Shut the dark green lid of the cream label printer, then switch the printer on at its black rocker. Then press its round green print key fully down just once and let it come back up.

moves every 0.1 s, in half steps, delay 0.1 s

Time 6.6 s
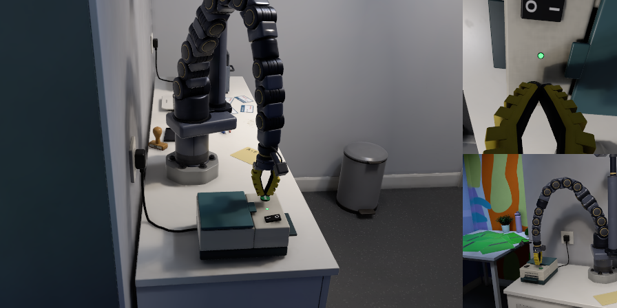C526 R523638480500600500401500487000e516543495

R500524512
R499522504
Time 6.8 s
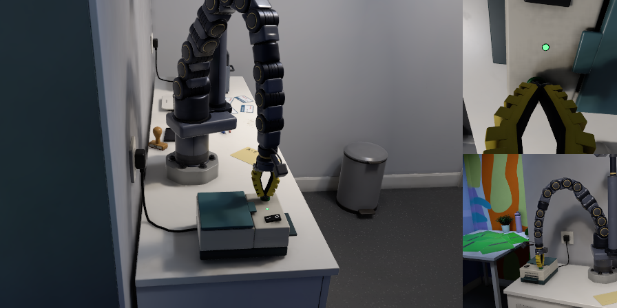C526 R524641482500600500401500487000e517544496

R500518502
R500510500
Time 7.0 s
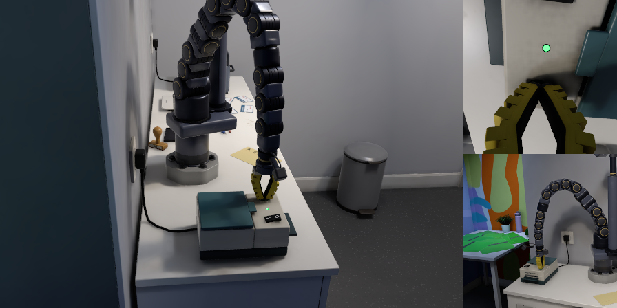C526 R523643483500600500401500487000e517546495

R500510500
hold
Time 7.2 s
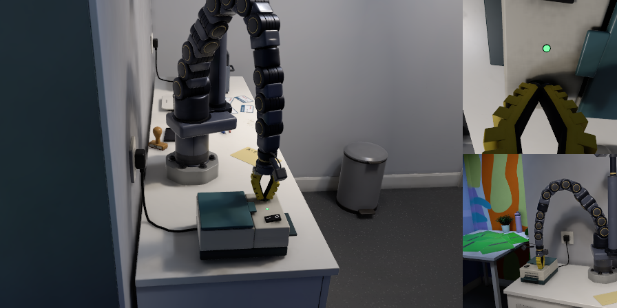C526 R524643483500600500401500487000e518546495

hold
R500494500
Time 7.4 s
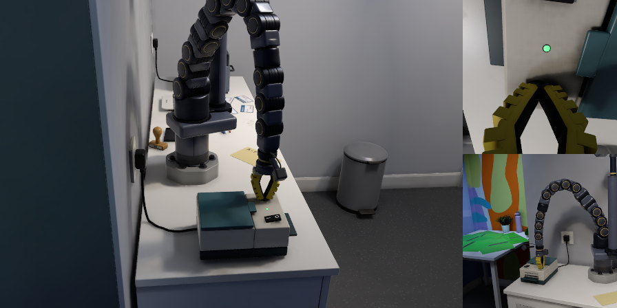C526 R524643483500600500401500487000e518546495

R500474500
R500444498
